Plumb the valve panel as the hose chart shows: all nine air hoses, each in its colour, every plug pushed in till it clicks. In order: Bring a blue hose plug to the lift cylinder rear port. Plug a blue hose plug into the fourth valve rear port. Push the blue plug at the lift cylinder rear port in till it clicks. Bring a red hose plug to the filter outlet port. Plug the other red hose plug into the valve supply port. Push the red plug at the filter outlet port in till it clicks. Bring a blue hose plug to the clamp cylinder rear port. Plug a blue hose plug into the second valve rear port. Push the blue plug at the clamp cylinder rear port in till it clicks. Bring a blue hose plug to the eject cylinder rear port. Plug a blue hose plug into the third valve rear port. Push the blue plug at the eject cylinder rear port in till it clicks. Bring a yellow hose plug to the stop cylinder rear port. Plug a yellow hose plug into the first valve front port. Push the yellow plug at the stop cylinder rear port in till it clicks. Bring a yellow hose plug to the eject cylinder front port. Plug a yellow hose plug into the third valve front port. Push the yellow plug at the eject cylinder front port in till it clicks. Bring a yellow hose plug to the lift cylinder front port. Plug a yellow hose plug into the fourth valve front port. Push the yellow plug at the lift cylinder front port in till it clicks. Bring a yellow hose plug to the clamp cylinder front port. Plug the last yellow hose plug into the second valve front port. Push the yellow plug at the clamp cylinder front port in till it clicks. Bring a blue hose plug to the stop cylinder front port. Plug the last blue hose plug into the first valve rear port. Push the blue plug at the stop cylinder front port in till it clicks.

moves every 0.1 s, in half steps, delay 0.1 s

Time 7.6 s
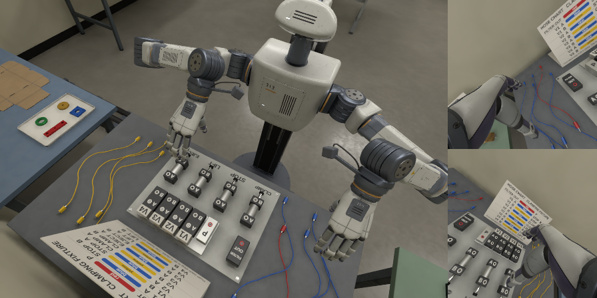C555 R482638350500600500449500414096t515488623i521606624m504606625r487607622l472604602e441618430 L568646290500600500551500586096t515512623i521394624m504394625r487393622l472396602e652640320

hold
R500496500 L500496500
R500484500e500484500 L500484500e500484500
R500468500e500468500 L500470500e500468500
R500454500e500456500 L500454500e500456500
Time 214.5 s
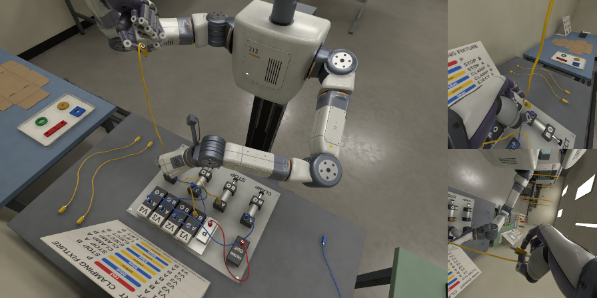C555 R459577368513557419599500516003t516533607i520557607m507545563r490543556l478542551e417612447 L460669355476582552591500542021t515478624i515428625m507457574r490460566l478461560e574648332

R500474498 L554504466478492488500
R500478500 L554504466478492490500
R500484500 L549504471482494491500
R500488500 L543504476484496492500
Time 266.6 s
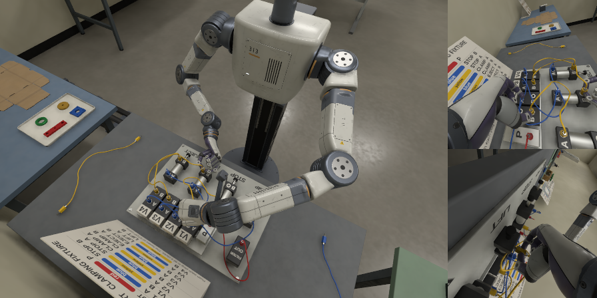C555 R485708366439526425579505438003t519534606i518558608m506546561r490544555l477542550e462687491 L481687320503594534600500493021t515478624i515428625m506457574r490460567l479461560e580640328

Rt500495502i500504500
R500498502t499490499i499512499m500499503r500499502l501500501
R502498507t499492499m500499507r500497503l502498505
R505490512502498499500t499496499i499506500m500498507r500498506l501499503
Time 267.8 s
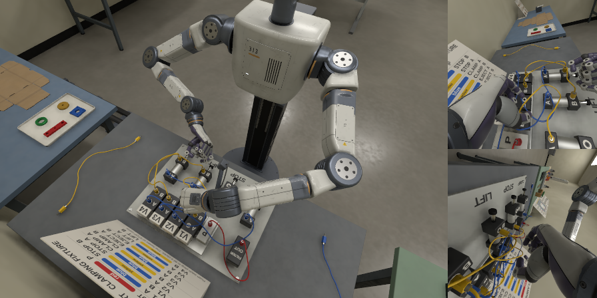C555 R478693369461547421591507460017t517524606i517569608m506543574r490540565l478539559e431662484 L482688331504594534600500490021t515478624i515428625m506457574r490460567l478461560e584641328

R452464509526484488500 L508504582502504500500e515500498
R449474514528488488500 L506504580502506500500
R445484521530492489500 L506508576
R441494528534494488500 L505516569500504500500
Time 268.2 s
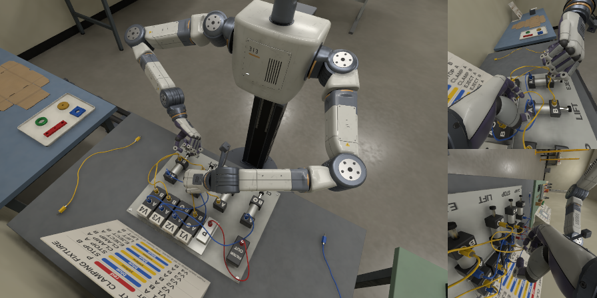C555 R468687372474564427596506471017t517524606i517569608m506543574r490540566l478539560e419638481 L484689348505594534599500487021t515478624i515428625m506457574r490460567l479461560e587641327

R440500534538496489500 L504528557
R437500536540496489500 L505538547500504500500
R437500536540498489500 L504548534
R437500536540498488500 L502552523
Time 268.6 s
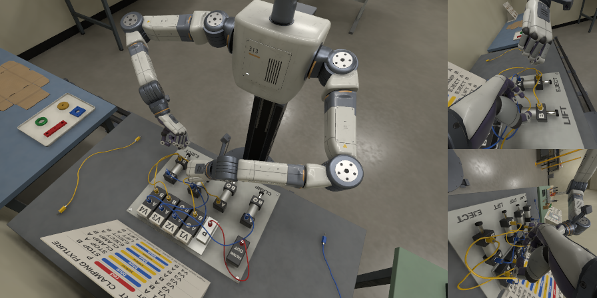C555 R456687379481582445597506476017t517524606i517569608m506543574r490540566l478539560e418628484 L485695359505594534599500485021t515478624i515428625m506457574r490460567l479461560e587644329

R437504536540498488500 L503548521
R436502533540498489500e496490484 L505540522e503514505
R437504536540498489500e495492480 L504528524
R437504536540498489500e494496474 L503520521
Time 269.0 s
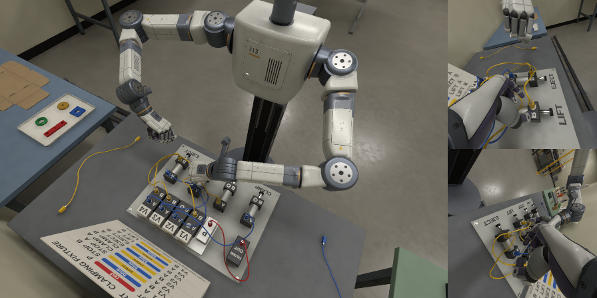C555 R443688387489595469598505479017t517524606i517569608m506543574r490540566l478539560e417625484 L485704364505594534599500485021t515478624i515428625m506457574r490460567l479461560e587649330

R437506536540498489500 L502512517
R436508533539498491500 L501508511
R436514531537502491500 L501504504
R437524529536508489500
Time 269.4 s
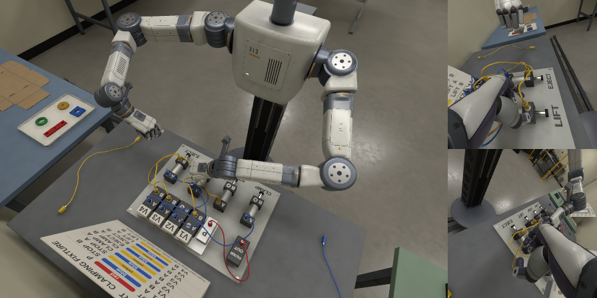C555 R431689396496600496598503481017t517524606i517569608m506543574r490540566l478539560e416625478 L486706367505594534599500485021t515478624i515428625m506457574r490460567l478461560e587650331

R439536528534514488500
R440546526532518488500
R440552524530522489500
R440552524528526488500 L500500500
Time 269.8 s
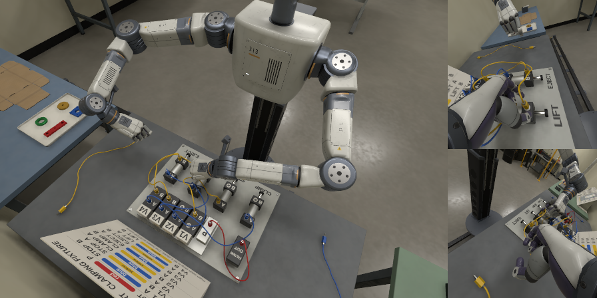C555 R419697402507598518596499471017t517524606i517569608m506543574r490540566l478539560e416629471 L486706367505594534599500485021t515478624i515428625m506457574r490460567l479461560e587651331

R440554524528526488500e504524452
R440556524528526488500e507526442
R445550521525522490500
R452544519522520493500
